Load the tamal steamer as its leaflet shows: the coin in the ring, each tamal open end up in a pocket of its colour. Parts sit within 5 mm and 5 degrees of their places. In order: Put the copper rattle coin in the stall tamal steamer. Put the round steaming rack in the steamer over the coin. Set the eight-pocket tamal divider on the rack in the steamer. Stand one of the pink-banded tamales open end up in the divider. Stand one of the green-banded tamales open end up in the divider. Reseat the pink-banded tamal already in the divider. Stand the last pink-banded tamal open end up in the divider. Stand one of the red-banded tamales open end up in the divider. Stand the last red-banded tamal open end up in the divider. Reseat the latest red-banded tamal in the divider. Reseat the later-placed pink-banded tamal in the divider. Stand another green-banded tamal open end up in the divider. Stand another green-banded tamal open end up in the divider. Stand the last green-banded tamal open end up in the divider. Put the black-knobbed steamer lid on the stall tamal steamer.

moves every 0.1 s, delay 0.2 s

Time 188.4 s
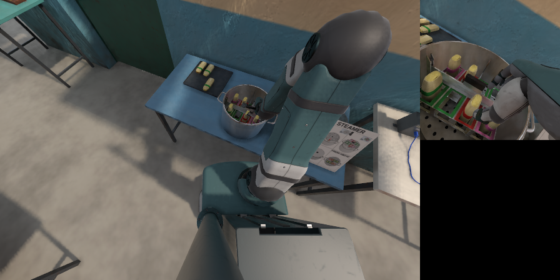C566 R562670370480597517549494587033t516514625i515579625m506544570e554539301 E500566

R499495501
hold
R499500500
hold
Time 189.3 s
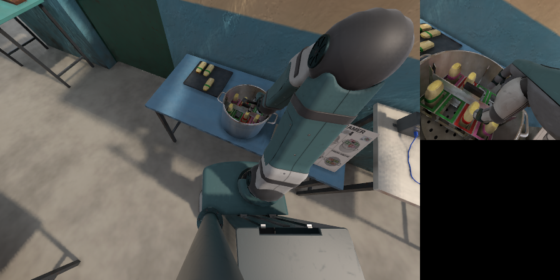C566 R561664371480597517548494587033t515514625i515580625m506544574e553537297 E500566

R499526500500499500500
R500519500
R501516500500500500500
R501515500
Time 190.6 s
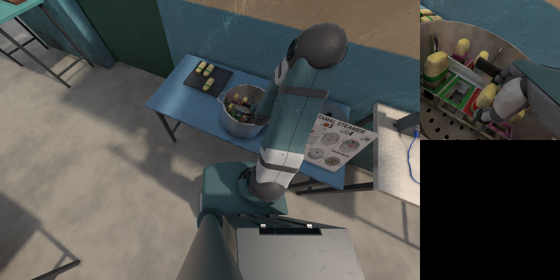C566 R561686372480597517547495588033t515514625i515580625m506544574e557551319 E500566

Rt499504500i500501500
Rt499504500
Rt500505500
Rt500501500i500497500
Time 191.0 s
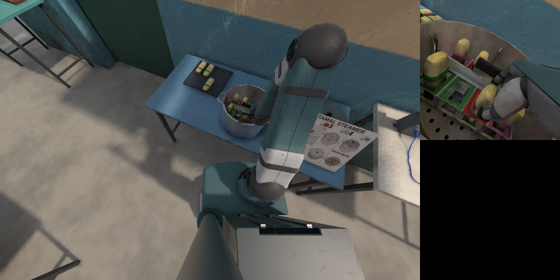C566 R561686372480597517547495588027t515519625i515578625m506544574e557551319 E500566

Rt501504499i501493500m500500498
Ri501492500m500500497
Rt501506499i501492499m500500497
Rt500507499m500500497
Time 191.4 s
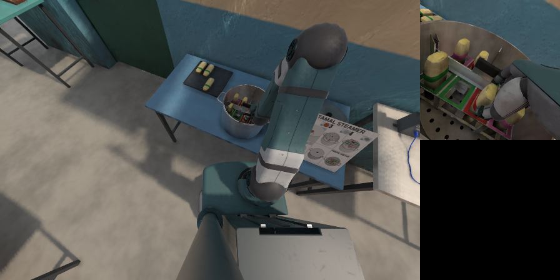C566 R561686372480597516547495588025t515521625i515578625m506544573e557551319 E500566

Ri500494499m500500497
Rm500500497
R500499500m500500497
R501494500
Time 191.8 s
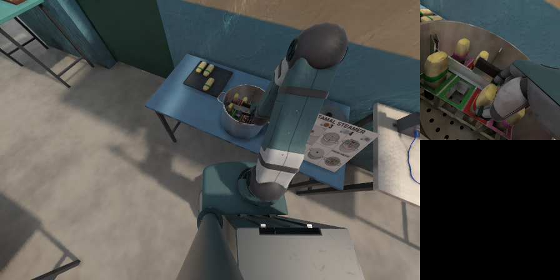C566 R561686372480597516547495588024t515521625i515577625m506544569e557551319 E500566

R502488500500501500500m500501498
R502483500
R501479501
R500476500
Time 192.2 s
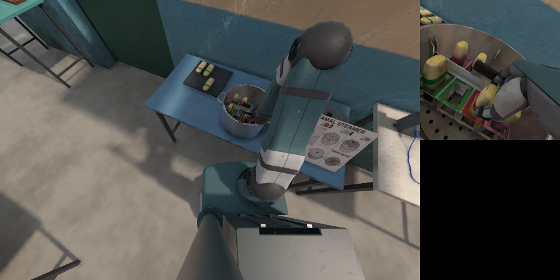C566 R561683372480597517548495588025t515521625i515577625m506544566e557549317 E500566

R500472499
R499471498
R499471499
R499474499
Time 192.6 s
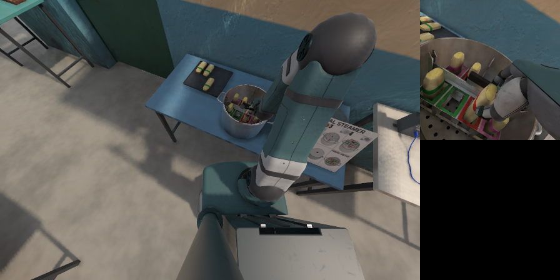C566 R562674372480597517548495588025t515521625i515577625m506545565e555542308 E500566

R499479499
R500487499
R500494500
hold
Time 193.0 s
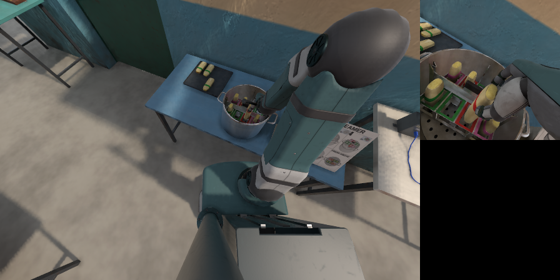C566 R561663371480597517548495588025t515521625i515577625m506545565e553536296 E500566

hold
hold
R500505500
R501510500
R501512501
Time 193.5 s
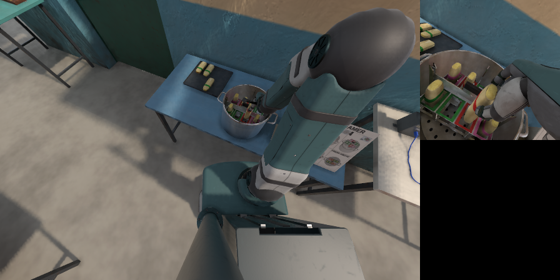C566 R561662371480597517548495588025t515521625i515577625m506545565e553536295 E500566

R501513500
R501515500
R501517500
R500519501
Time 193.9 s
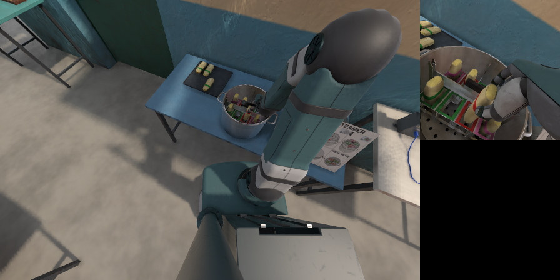C566 R561667371480597517548495588025t515521625i515577625m506545565e554538300 E500566

R500519500
R500519500
R501519500500501500500
R501519500
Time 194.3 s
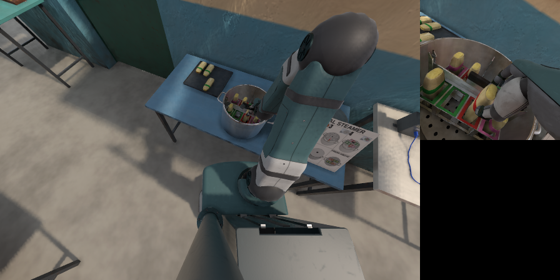C566 R562675372480597516548495588025t515521625i515577625m506545565e556543308 E500566

R501518500
R500515500
R500511500
R500506500
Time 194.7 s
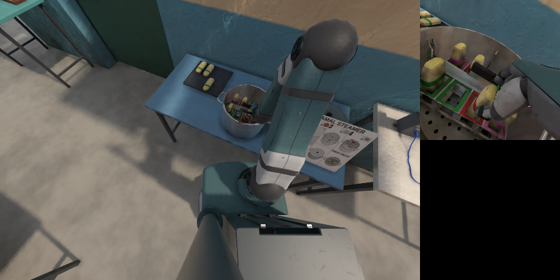C566 R562683372480597517549495587025t515521625i515577625m506545565e557548316 E500566

hold
hold
R500500499500500500500
Rt501505499i501496499
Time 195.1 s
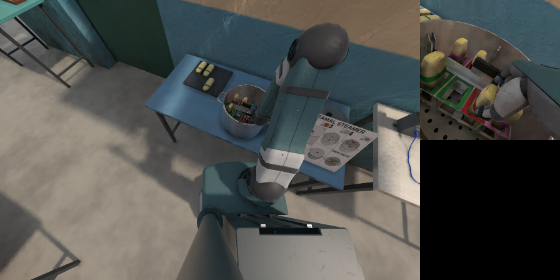C566 R562686372480597517549495587025t515521625i515577625m506545565e558551319 E500566

R500500499t500502500i500498500
R499499498t500499500i500501500
R499499498t500496500i500503500
R499499498t500497500
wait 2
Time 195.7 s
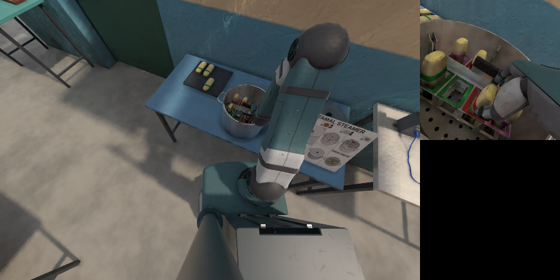C566 R562686371480597517549495587028t515519625i515579625m506545565e558551319 E500566

R500500500
hold
R500498500t500495500i500502500m500500501
R500488499m500499505
R499476499m500499506
R499468499m500500505
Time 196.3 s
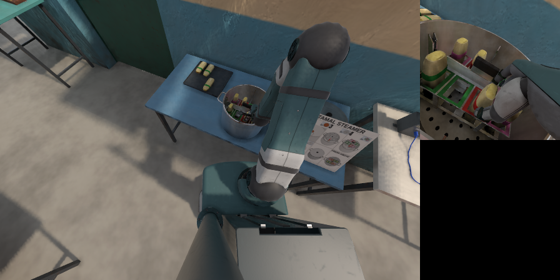C566 R562685371480597517549495587032t515516625i515581625m506545566e558550318 E500566

R497466503i500499500m500500504
R493470520500499502500i500498500
R487475537500499503500
R484481548500499504500m500500501
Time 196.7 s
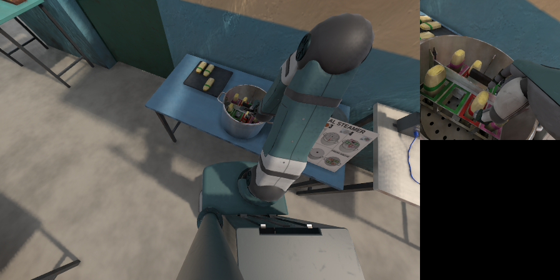C566 R561674371480596517548495587035t515513625i515583625m506544572e555542307 E500566

R482485551500499504500
R482489551500500504500
R482491549501500505500
R485493541501501504500
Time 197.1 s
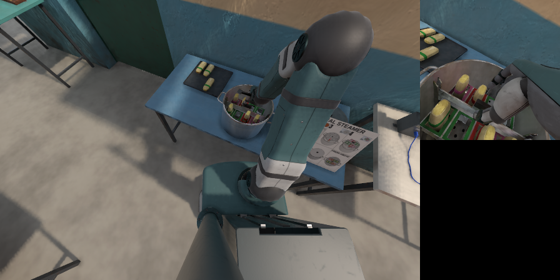C566 R555665389475595516547497588035t515513625i515581625m506544574e552542307 E500566

R490495529
R494497516501500501500
R497499507
hold
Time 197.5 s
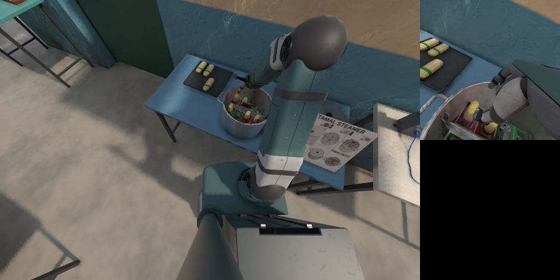C566 R549662406470594516548500588035t515513625i515581625m506544574e550546314 E500566

hold
hold
hold
R500514500
R499529500
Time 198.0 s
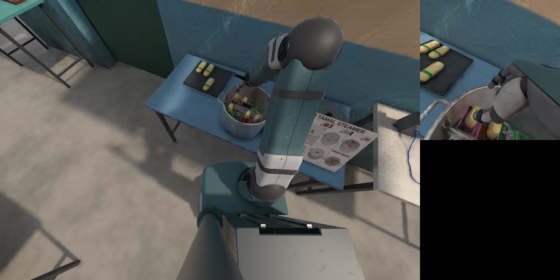C566 R548662408469594517548499588035t515513625i515581625m506544574e550547315 E500566

R498536500499500500500
R498534500
R499527499500500500500
R500520499
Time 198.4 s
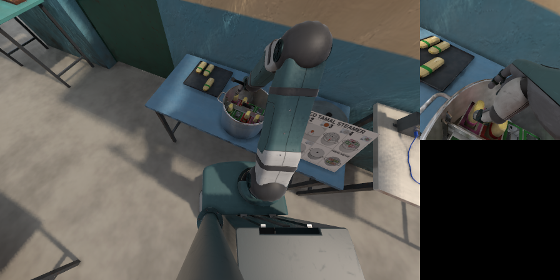C566 R548671408469594516547500588035t515513625i515581625m506544574e550552320 E500566

R500516500
R500515500
R500515500
R500514500
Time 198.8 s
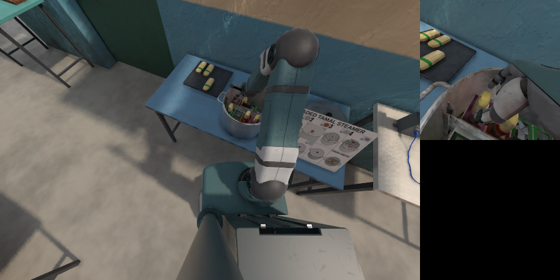C566 R547681408469594516547500588035t515513625i515581625m506544574e550557326 E500566

R500508500
hold
hold
R501500500
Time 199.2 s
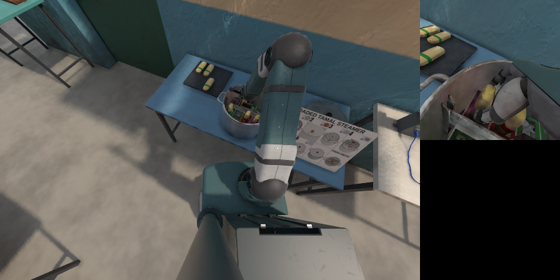C566 R547686408469594516547500588035t515513625i515581625m506544574e550561329 E500566

hold
hold
R501500500
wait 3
Rt500504500i500495500
hold
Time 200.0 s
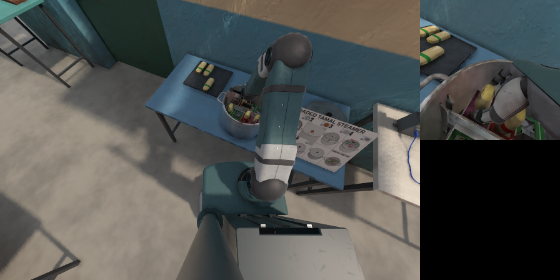C566 R548686408469594516547500588035t515513625i515581625m506544574e551561329 E500566

Rt500504500i500495500
Rt500504500i500495500
Rt500504500i500495500
Rt500501500i500499500
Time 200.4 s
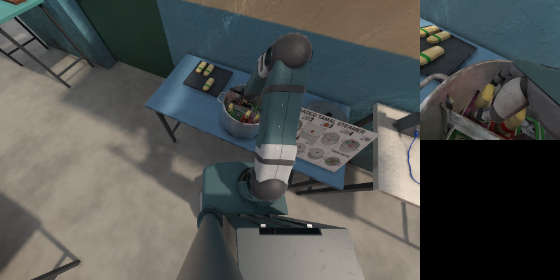C566 R548686408469594516547500588029t515516625i515576625m506544574e551561329 E500566

Rt501505499i501496499m500500499
Rt501507499i501495499m500500497
Rt500508499i500494499
Rt500507499m500500497
Rm500500497
Rm500500497
Ri501494499m500500497
hold
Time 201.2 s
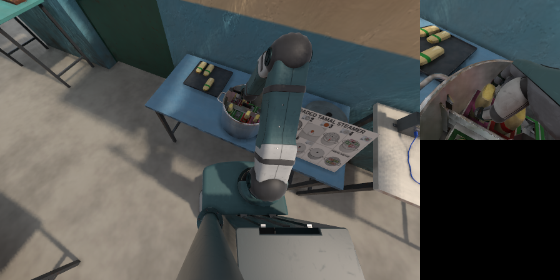C566 R548686408469594516547500588026t515518624i515574625m506544570e551561329 E500566

Rm500500497
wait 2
R500493500
R501487500
R501482500
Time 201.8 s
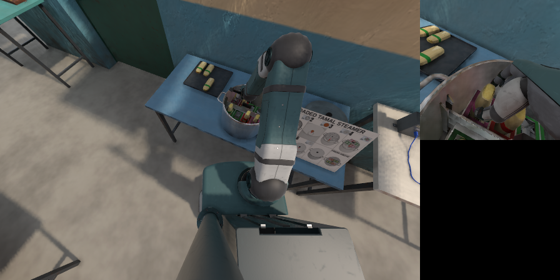C566 R548686408469594516547500588026t515518624i515574625m506544565e551561329 E500566

R501479500
R501476500
R501472500
R500470500
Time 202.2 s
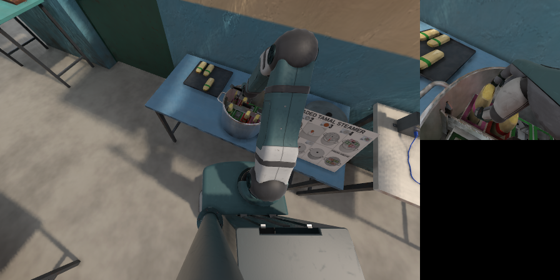C566 R548681408469594517547500588026t515518624i515574625m506544565e550557326 E500566

R500471500
R500474500
R500479500
R500487500
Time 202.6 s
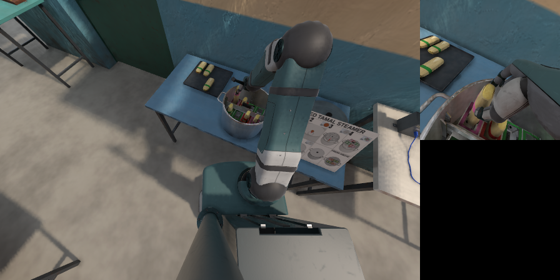C566 R548669408469594517548500588026t515518624i515574625m506544565e550550319 E500566

R500494500
R500498500
hold
hold
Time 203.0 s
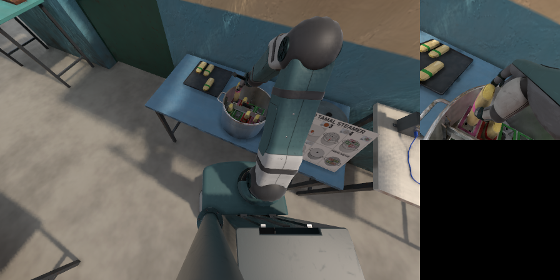C566 R548662408470594516548500588026t515518624i515574625m506544565e550547315 E500566

R499504500
R499510500
R499513500
R500513500
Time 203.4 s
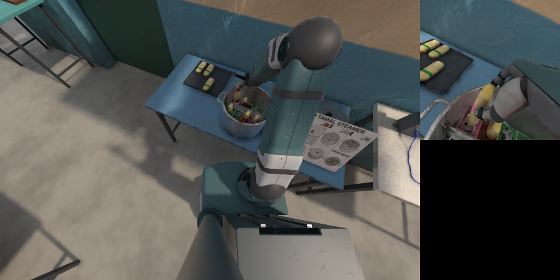C566 R548662408470594516548500588026t515518624i515574625m506544565e550547315 E500566

R500514500
R500518500
R500519500
R501520499
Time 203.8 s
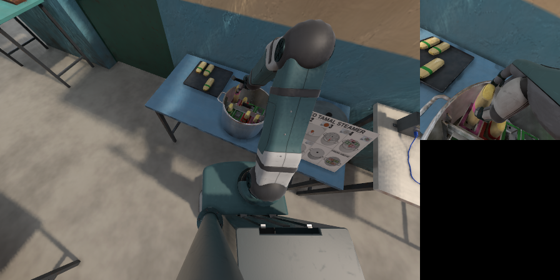C566 R548668408469594516547500588026t515518624i515574625m506544565e550550319 E500566

R501519499501501500500
R501520499
R500519499
R500517500500500500500
